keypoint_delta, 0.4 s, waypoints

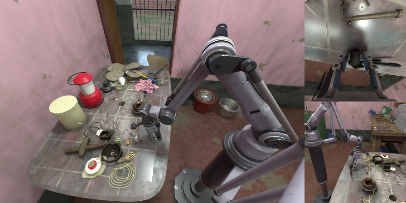R 14 641 362, 19 98 3, -9 -1 100, 42. Camera 1388, 0 71 70, 100 0 0

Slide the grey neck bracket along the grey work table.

R500500500498499521502500478
